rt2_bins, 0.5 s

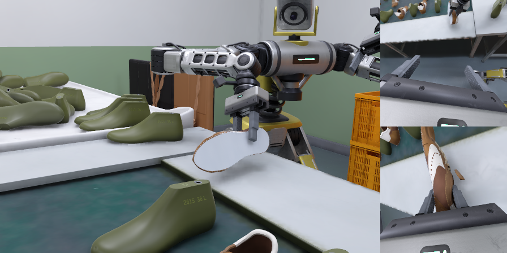R 422 -450 78, 49 -32 -81, -86 -30 -41, 40. L 365 21 256, 27 -73 -62, -93 -5 -35, 110. Camera 1223 -983 324, -88 42 -22, 43 90 1

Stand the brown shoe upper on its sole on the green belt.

0 129 74 135 92 192 136 173 128 128 128 128 128 128 0
